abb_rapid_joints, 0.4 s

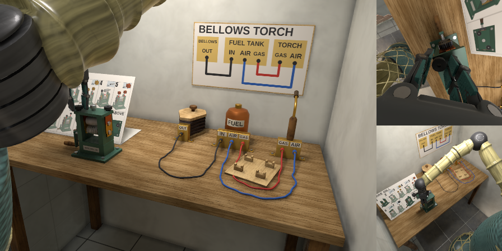R joints 117 13 60 104 113 63 29, 657 113 201, 0 1 -100, 76 -65 -1, 34. Torso joints 669. Base. Camera -169 -507 474, 91 23 -34, 25 -97 3
MoveAbsJ [117.3,12.8,60.0,103.6,113.4,62.9,28.8], vmax, fine, tool0;
g_MoveTo 33.9;
Set_torso [669.1];
Set_base [0.0,0.0,0.0];

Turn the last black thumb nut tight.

MoveAbsJ [112.6,15.1,65.5,103.6,108.7,68.0,-18.2], vmax, fine, tool0;
